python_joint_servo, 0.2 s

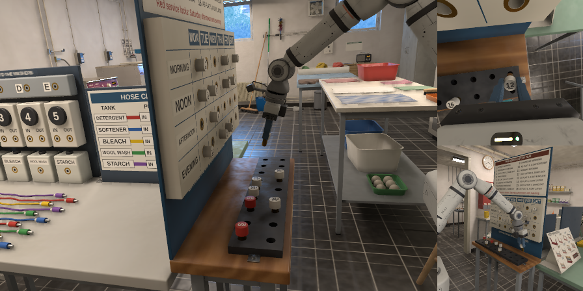R joints 11 27 100 -3 37 -14, 642 -119 967, 26 -8 -96, 8 -99 10, 25. Torso joints 462. Camera 400 917 1249, 36 -89 -28, -93 -36 -7
arm.servo_j([0.190, 0.466, 1.745, -0.048, 0.654, -0.246])
arm.gripper.move(0.025)
torso.move(0.462)

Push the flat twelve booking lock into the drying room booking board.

arm.servo_j([0.173, 0.361, 1.879, -0.084, 0.449, -0.187])
arm.gripper.move(0.000)
